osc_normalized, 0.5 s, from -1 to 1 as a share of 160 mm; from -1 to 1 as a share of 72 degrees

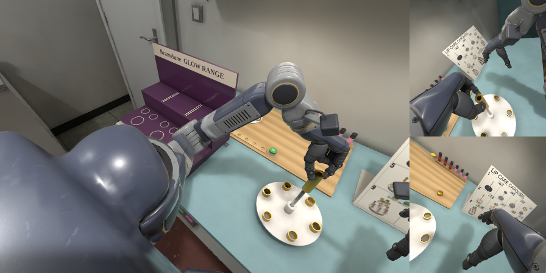R 479 -116 195, 0 0 -100, 100 0 0, 96, tips 15 -12 123, 21 106 124, 4 106 125, -13 107 122, -28 104 102. L 435 66 248, -18 -26 -95, -81 59 -1, 8, tips 17 -30 124, 16 -61 125, 6 -45 63, -10 -43 56, -22 -42 51. Base. Head 51 46. Camera 85 63 606, 44 54 -72, 77 -63 0

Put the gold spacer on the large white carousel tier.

[0.000, 0.000, 0.000, 0.000, 0.000, 0.000, -1.00, 0.000, 0.000, 0.000, 0.000, 0.000, 0.000, 0.000, 0.000, 0.000, 0.000, 0.000, 0.000, 0.000, 0.000, 0.000, -0.001, -0.004, -0.420, 0.000, 0.000, 0.000, 1.00, 0.000, 0.000, 0.000, 0.000, 0.000, 0.000, 0.000, 0.000, 0.000, 0.000, 0.000, 0.000, 0.000, 0.000, 0.000, 0.000, 0.000, 0.000, 0.000, 0.000]
